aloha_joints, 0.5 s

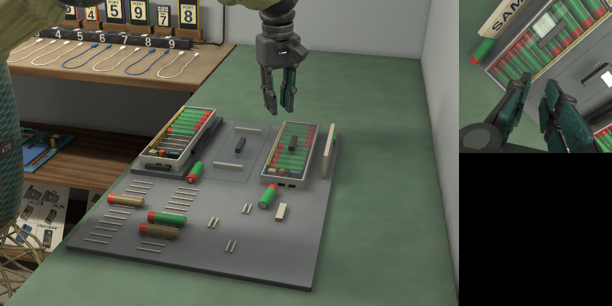R joints 124 0 66 83 -54 -71 -50, 706 252 101, 6 4 -100, -86 -51 -7, 23. Torso joints 459. Camera 880 -876 541, -22 87 -44, 97 25 1
[2.171, 0.003, 1.153, 1.455, -0.943, -1.240, -0.864, 0.20, 0.459]

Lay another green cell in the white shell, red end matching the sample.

[2.049, -0.197, 1.055, 0.976, -0.833, -1.394, -0.660, 0.20, 0.458]
